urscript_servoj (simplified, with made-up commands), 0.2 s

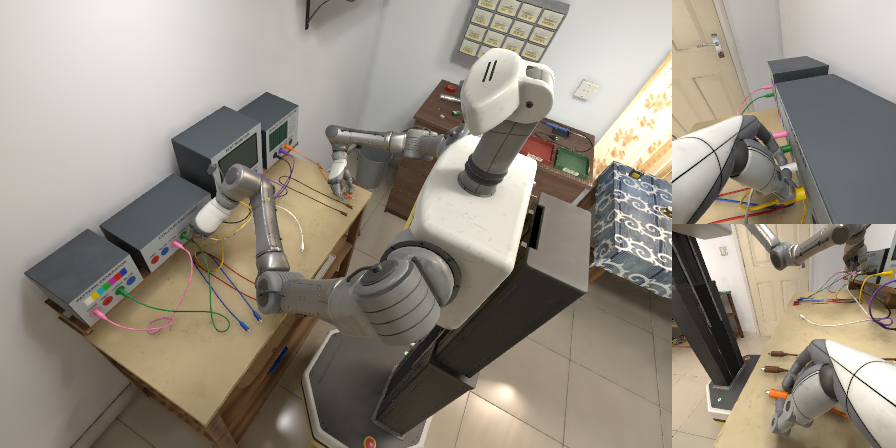R joints 23 49 -29 69 101 -101 -64, 419 -424 757, -63 6 -78, 11 99 -1, 7, tips 17 34 122, 18 67 124, 7 47 80, -11 43 71. L joints 39 -1 -36 72 -19 -110 140, 692 97 878, 46 -1 -89, 8 -100 5, 0, tips 18 -43 123, 19 -63 124, 7 -48 68, -11 -47 60. Torso joints 782. Base. Camera 97 532 1744, 22 -61 -76, -87 -48 13
right: servoj([0.3985, 0.8639, -0.4978, 1.1981, 1.7687, -1.7676, -1.1097])
right: rq_move(238)
right: set_thumb([0.017, 0.034, 0.122])
right: set_index([0.018, 0.067, 0.124])
right: set_middle([0.007, 0.047, 0.080])
right: set_ring([-0.011, 0.043, 0.071])
left: servoj([0.6731, -0.0163, -0.6335, 1.2588, -0.3365, -1.9227, 2.4396])
left: rq_move(255)
left: set_thumb([0.018, -0.043, 0.123])
left: set_index([0.019, -0.063, 0.124])
left: set_middle([0.007, -0.048, 0.068])
left: set_ring([-0.011, -0.047, 0.060])
set_torso([0.782])
set_base([0.000, 0.000, 0.0000])

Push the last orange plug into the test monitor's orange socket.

right: servoj([0.4018, 0.8610, -0.4994, 1.1916, 1.7657, -1.7670, -1.1124])
right: set_thumb([0.017, 0.033, 0.122])
right: set_index([0.018, 0.067, 0.123])
right: set_middle([0.007, 0.046, 0.080])
left: servoj([0.6753, -0.0155, -0.6320, 1.2481, -0.3384, -1.9150, 2.4443])
left: set_thumb([0.024, -0.080, 0.097])
left: set_index([0.028, -0.026, 0.094])
set_base([0.000, 0.000, -0.0001])
